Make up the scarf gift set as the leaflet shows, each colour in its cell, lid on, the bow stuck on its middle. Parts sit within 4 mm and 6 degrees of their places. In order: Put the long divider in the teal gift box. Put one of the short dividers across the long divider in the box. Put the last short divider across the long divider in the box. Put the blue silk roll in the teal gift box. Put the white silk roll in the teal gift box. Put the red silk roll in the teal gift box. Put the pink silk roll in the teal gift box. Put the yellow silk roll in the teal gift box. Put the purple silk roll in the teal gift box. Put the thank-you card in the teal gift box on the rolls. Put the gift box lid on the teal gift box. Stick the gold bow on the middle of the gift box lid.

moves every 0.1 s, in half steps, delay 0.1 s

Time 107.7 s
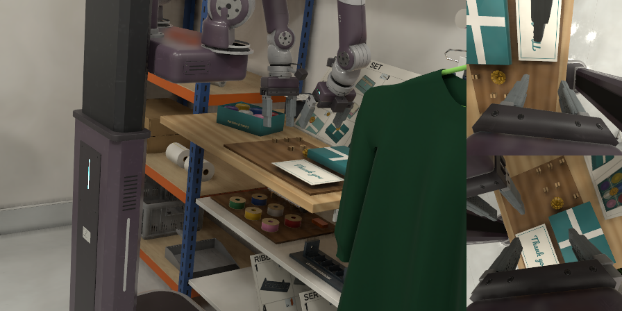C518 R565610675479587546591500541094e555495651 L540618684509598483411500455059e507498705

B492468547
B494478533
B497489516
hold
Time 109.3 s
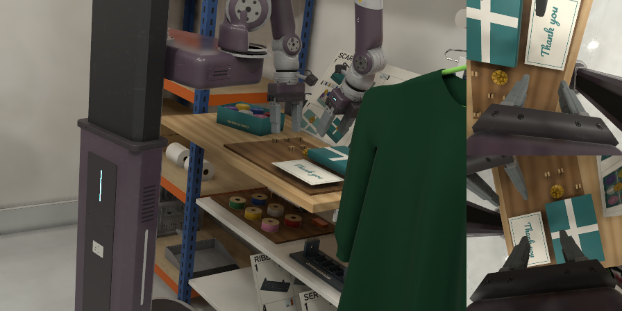C518 R571616663479591536586500551060e563497645 L544623683510598484416500446059e511502700

R505540395477498487500 L497534501
R506542398477496487500 L497528501
R505544410477496487500 L497522501
R502542436481498489500 L496516502
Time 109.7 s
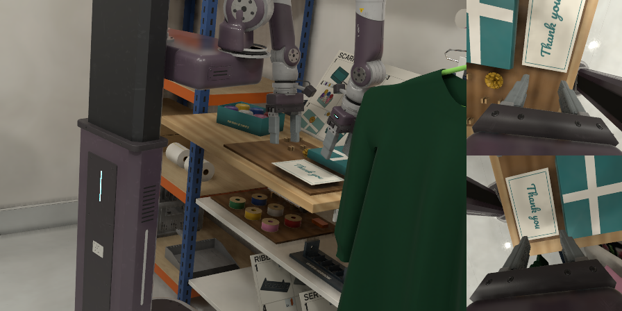C518 R572625643487597522585499553060e564501634 L544630683510598484416500446059e513508699

R500540464486498493500 L497512501
R500530486489498495500 L497508501
R499518494 L497506501
R497508501497500498500
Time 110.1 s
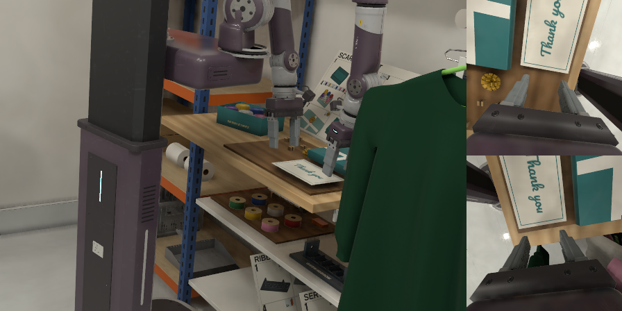C518 R573631638490598515584500554060e566506633 L544632683510598484416500446059e513510699

hold
hold
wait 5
L496498502
hold
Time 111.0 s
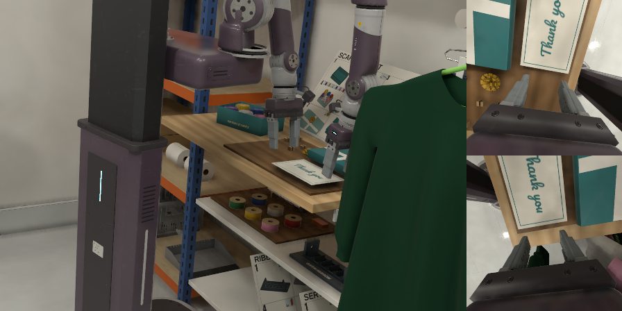C518 R573632638491598515584500554060e566507633 L544632684510598484416500446059e513510699

hold
L497500501
R497500501 L497502501
R496514499 L497516501
R494528501 L497530501
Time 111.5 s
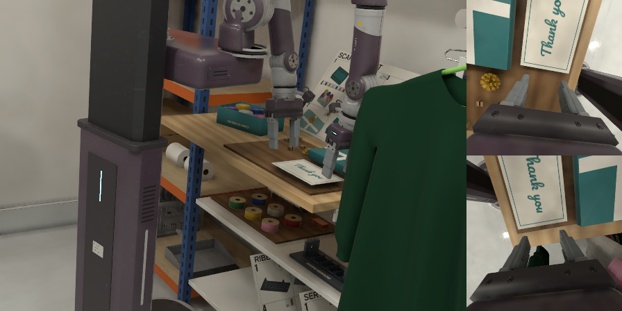C518 R573633638491598515584500554060e566508633 L544633684510598484416500446059e513511699

R493534503502502501500 L500538500
R496530502 L501534498
R496522502 L500526500
R496514502 L498516499
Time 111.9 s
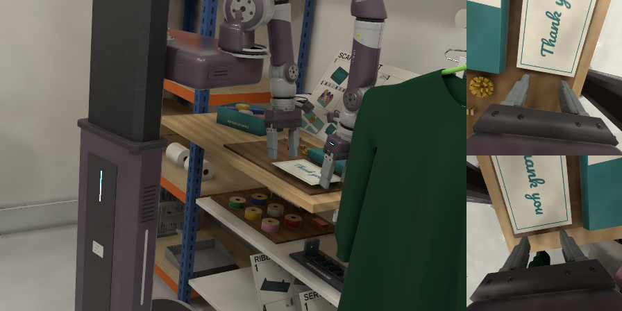C518 R572640638490598516585500553060e567514633 L544641684510598484416500446059e515518699

R493506507 L502506494
R491500511 L505500489
R491498511 L506498487
R491498511 L502498489
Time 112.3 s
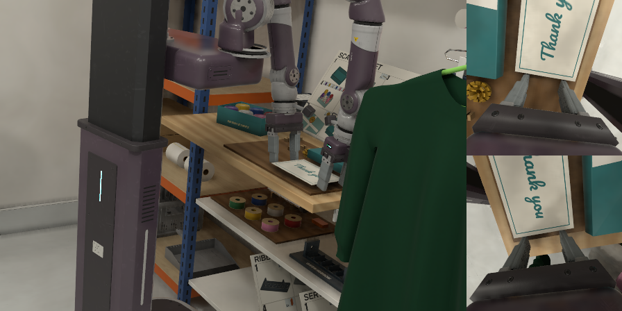C518 R571641640490598515585500553060e566515634 L545642682510598484416500446059e515519697

L502498494
hold
hold
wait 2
R492484509 L504482493
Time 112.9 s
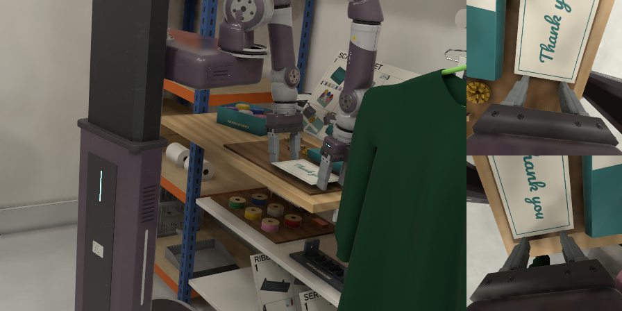C518 R571641640491599514585500553060e566515635 L545642682510598484416500446059e516519697

R491466511 L504464493
R488444511 L504442493
R485432519 L502428497
R477438545503498502500 L492432519498498499500
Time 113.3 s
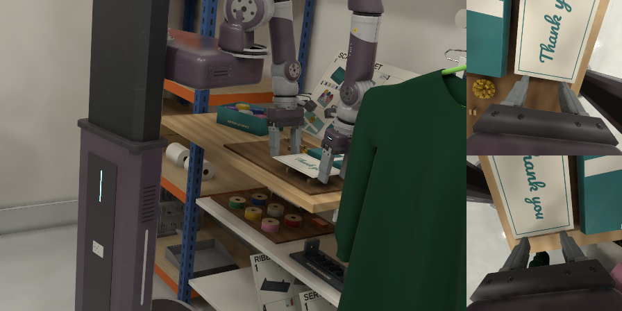C518 R571632640492599514584500554060e564505636 L545634682510598485416500446059e514510698

R468454577505496503500 L483450547498496499500
R460476603506496506500 L474472571497496498500
R454492619506494506500 L469486585497494498500
R452500625507494504500 L467494591497494498500
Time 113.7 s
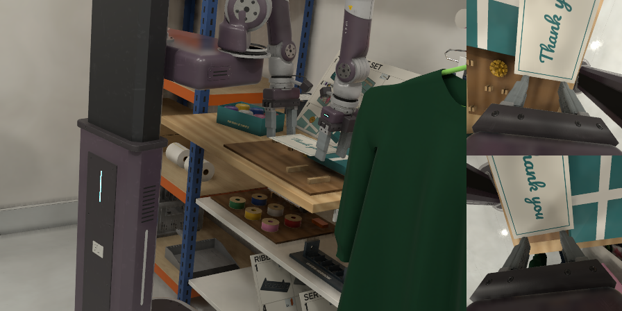C518 R567624654491599512582500557061e560499651 L539626695510598486418500442059e510503708

R451500626507494504500 L466496593497494498500
R450500625508494506500 L466496590497494498500
R451498624508494506500 L466498590497494498500
R452498625508494506500 L469498590497494498500
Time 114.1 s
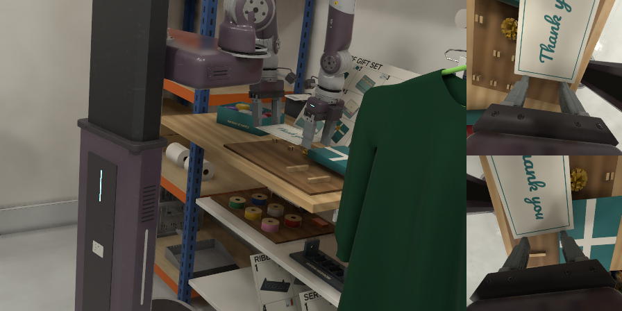C518 R560625678491599510578500562061e554499670 L530626716511599487422500437059e504502724

R451498626508492506500 L469498590497492498500
R451498626510492507500 L467496591495492497500
R451496626510492507500 L469496590496492495500
R453496627508492506500 L470498591496492495500
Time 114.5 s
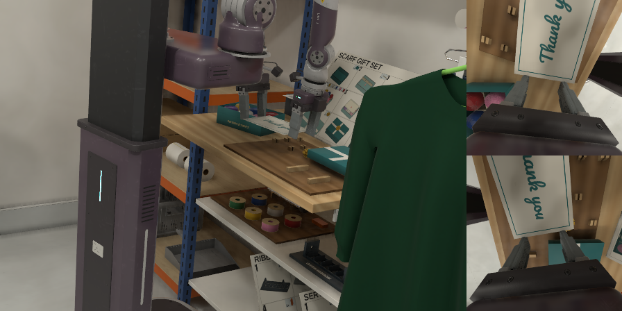C518 R554625701490599510575501566061e548500688 L521626738511599487426500433059e497501741

R452496629508492506500 L470498591497492498500
R452498629507492507500 L470498591497490498500
R452496629507490507500 L470500591495490497500
R451496631507490507500 L470500591495490497500
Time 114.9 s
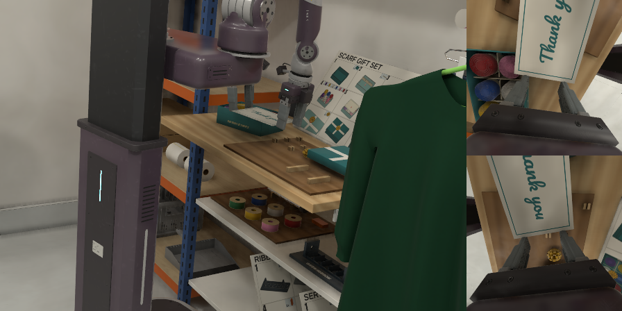C518 R547626723490599509571501570061e542502706 L512626759512599488429500429059e490502757

R451494631507490507500 L470498591498488496500
R452494625507490507500 L472498585498488496500
R456494615508490506500 L478500576496490495500
R462494595508492506500 L485500558496492495500
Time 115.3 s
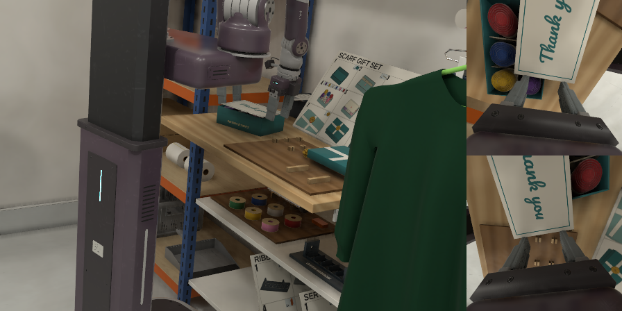C518 R540626749489599509567501575061e535505717 L503626782513599489434501425059e482503770

R468494573 L494498537497492498500
R475494551506494506500 L500498517
R478494536 L507500504495494497500
R480494525
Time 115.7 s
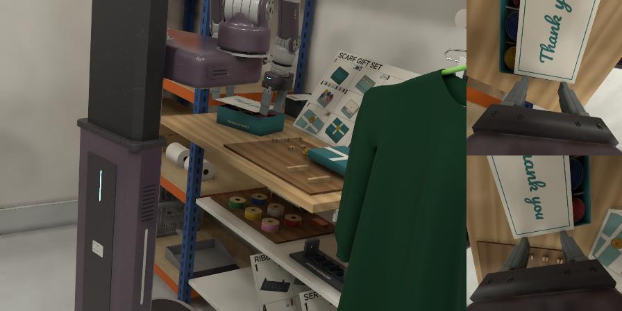C518 R538626757489599509565501576061e532508720 L500626790513599490436500423059e479504775

hold
L514498486
hold
hold
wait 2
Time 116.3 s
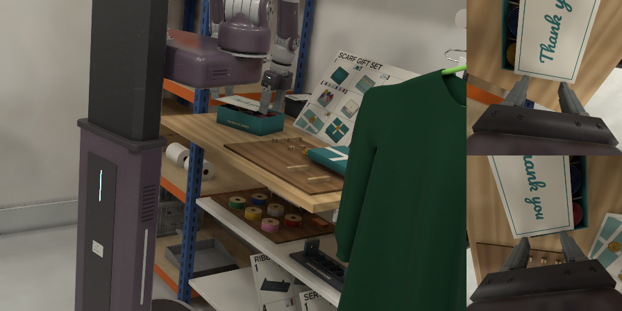C518 R537626758489599509565501576061e532508720 L500626791513599490436501423059e478504775

R492500519 L519504489
R502504523506496506500 L526506493
R503506521 L525508495493494496500
R499502519507496504500 L522504496
R494500513
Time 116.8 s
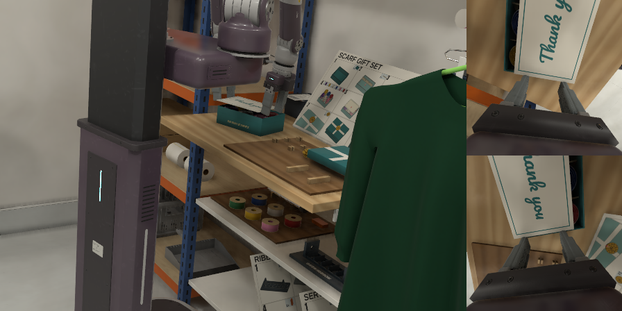C518 R540627760487599509564501577061e534511720 L502628792513599489437500423059e479506776

R491496511505498503500
hold
L512500489
hold
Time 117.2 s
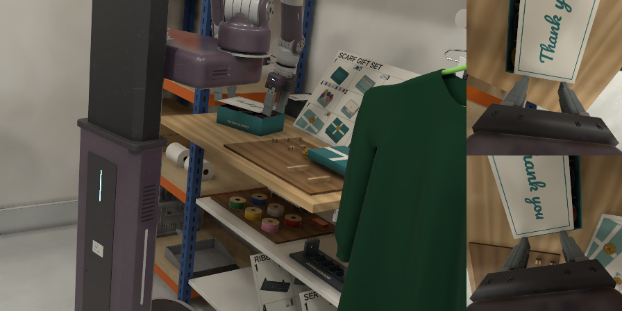C518 R540627760488599509564501577061e534511720 L502628792513599489437500422059e480506776

hold
hold
L511498488
L512498489
R494500516 L517500497
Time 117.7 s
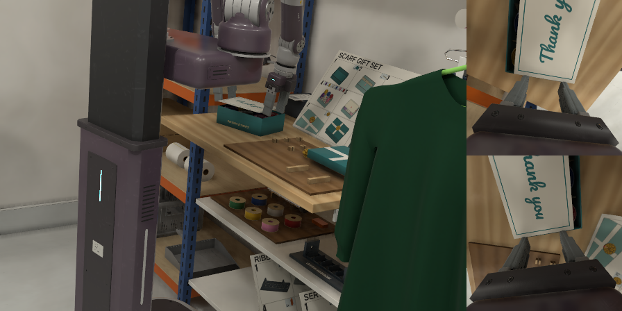C518 R540627760488599509564501577061e534511720 L502628792513599489437500422059e480506776

R501504520 L520504506498498496500
R503506521 L520508509
R503508517 L517508507
R499508512 L511508502
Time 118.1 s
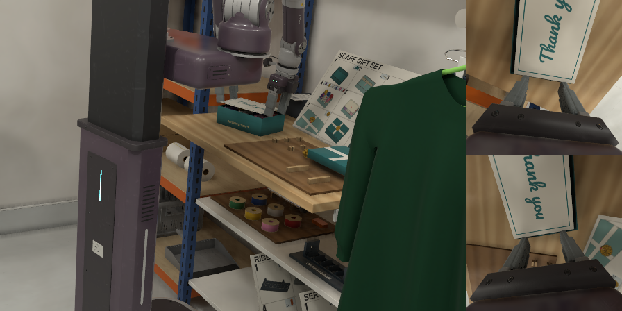C518 R543629763487599510564500577061e536514721 L504630795514598489437500423059e480509777

R497506505 L507506497
R493502503503500502500 L504504498
R494500501 L501500498
R498498499 L499498497
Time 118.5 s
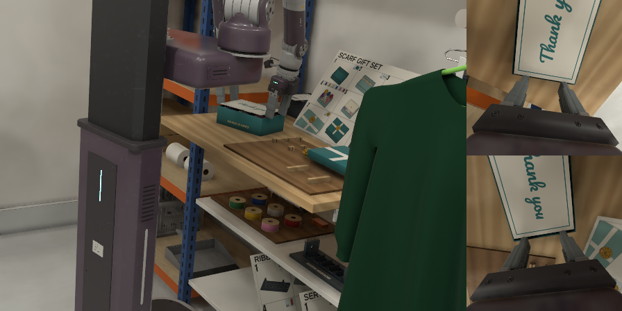C518 R543630764487599511564500577061e536515721 L504631796514598489437500422059e480510778

R502498497 L498496499
R503498495 L496496502
R504498493 L495498504
R506498492 L493498503500500500500
